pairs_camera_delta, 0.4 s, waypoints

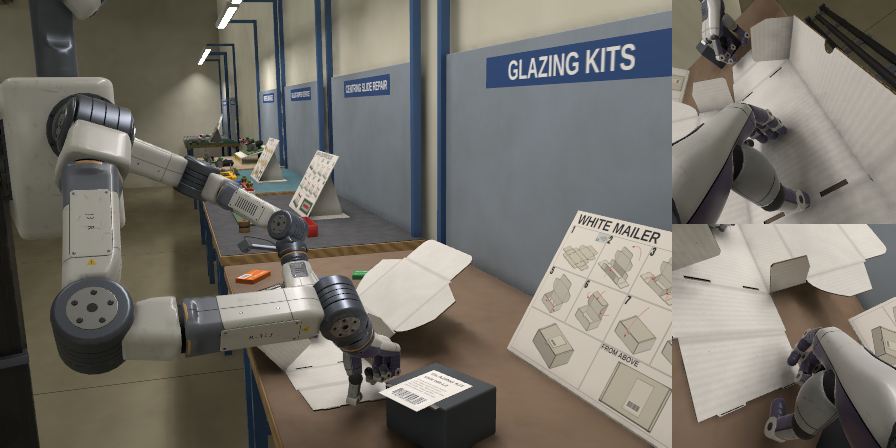R 50 279 1045, 7 96 25, 46 -26 85, 27, tips 16 18 107, 16 76 108, 6 43 74, -10 40 66, -21 39 60. L -83 219 1357, 3 98 18, -30 -16 94, 76, tips 16 -1 125, 21 -91 126, 4 -94 125, -12 -96 122, -27 -92 108. Base. Camera 480, -3 -98 -18

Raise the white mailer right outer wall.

R: position x=+1 y=+1 z=+0 rotation rx=+0.2 ry=+0.1 rz=+0.0 thumb thumb_x=+0 thumb_y=+0 thumb_z=+0 index index_x=+0 index_y=+0 index_z=+0 middle middle_x=+0 middle_y=+0 middle_z=-1 ring ring_x=+0 ring_y=+0 ring_z=+0 little little_x=+0 little_y=+0 little_z=+0 | L: position x=+0 y=+23 z=+6 rotation rx=+0.2 ry=+0.0 rz=+0.2 grip=+8 thumb thumb_x=-1 thumb_y=+4 thumb_z=+0 index index_x=+0 index_y=-6 index_z=-1 middle middle_x=-1 middle_y=-3 middle_z=+0 ring ring_x=+0 ring_y=-1 ring_z=+0 little little_x=-1 little_y=-4 little_z=-2 | base forward=+0 left=+0 turn_left=+0.0
